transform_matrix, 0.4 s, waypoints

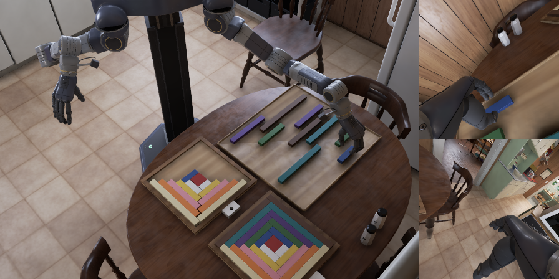R 332 -400 264, 0 0 -100, 88 -48 0, 96, tips 15 -12 123, 21 106 124, 4 106 125, -13 107 122, -28 104 102. L 597 593 64, 1 0 -100, -86 -52 0, 32, tips 15 -24 124, 24 -70 125, 7 -71 125, -10 -40 66, -21 -40 59. Base. Camera 1575 -97 1434, -64 10 -76, 21 98 -5
right matrix: 0.477 0.879 -0.001 0.332 0.879 -0.477 0.000 -0.400 0.000 -0.001 -1.000 0.264; gripper: 0.096; thumb: 0.015 -0.012 0.123; index: 0.021 0.106 0.124; middle: 0.004 0.106 0.125; ring: -0.013 0.107 0.122; little: -0.028 0.104 0.102
left matrix: 0.518 -0.856 0.006 0.597 -0.856 -0.518 -0.004 0.593 0.006 -0.003 -1.000 0.064; gripper: 0.032; thumb: 0.015 -0.024 0.124; index: 0.024 -0.070 0.125; middle: 0.007 -0.071 0.125; ring: -0.010 -0.040 0.066; little: -0.021 -0.040 0.059
base: 0.000 0.000 0.000

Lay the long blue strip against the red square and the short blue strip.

right matrix: 0.477 0.879 -0.002 0.332 0.879 -0.477 0.002 -0.400 0.001 -0.002 -1.000 0.264
left matrix: 0.519 -0.855 0.006 0.597 -0.855 -0.519 0.000 0.602 0.003 -0.005 -1.000 0.058; thumb: 0.015 -0.023 0.124
